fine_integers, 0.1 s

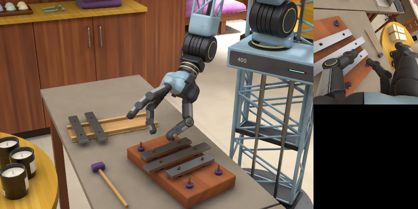R 706 -58 133, 77 2 -64, 40 -79 46, 101, tips 0 -34 176, 30 90 178, 0 90 178, -30 13 178. Camera 1542 512 682, -74 -52 -43, -57 82 0
70621,-5768,13299,24947,8562,11733,10134,0,-3437,17620,3035,9028,17817,0,9027,17817,-3034,1287,17833

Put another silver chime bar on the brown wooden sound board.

70086,-8742,13286,24765,9978,12055,10155,0,-3463,17628,3034,9012,17824,0,9011,17824,-3034,1256,17820
